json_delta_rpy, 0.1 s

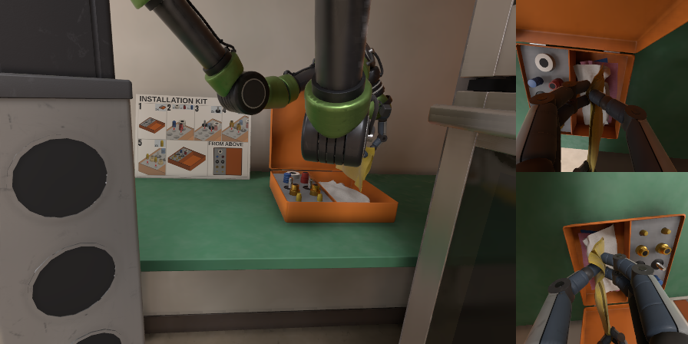R 607 -48 190, -2 2 -100, -77 64 3, 0, tips 0 -8 146, 12 6 147, -12 5 148. L 737 86 190, 3 9 -100, 77 -64 -3, 0, tips 0 -9 140, 12 -24 145, -12 -23 145. Base. Camera -174 -384 343, 70 66 -27, 69 -72 5

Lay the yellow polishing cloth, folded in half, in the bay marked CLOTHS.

{"right": {"position": {"x": -4.0, "y": 3.6, "z": -3.8}, "rotation": {"roll": 0.3, "pitch": 0.5, "yaw": 0.0}}, "left": {"position": {"x": -4.3, "y": 3.5, "z": -3.6}, "rotation": {"roll": 0.5, "pitch": 0.5, "yaw": 0.2}}}
